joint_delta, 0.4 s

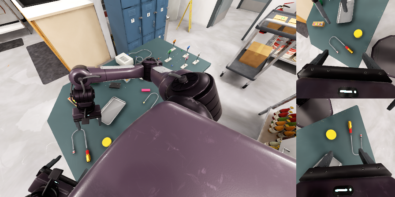R joints 53 40 -58 104 -84 -16 -3, 453 -79 160, 5 35 -94, 56 77 32, 83. L joints -3 38 -14 136 -72 -43 27, 373 85 174, 41 -46 -79, -90 -10 -42, 110. Torso joints 704. Base. Camera 90 -62 703, 29 -48 -83, -86 -51 0

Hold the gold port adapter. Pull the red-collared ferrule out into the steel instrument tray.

R759316239294498732580455 L696552339501394492943460 T499 B500500500
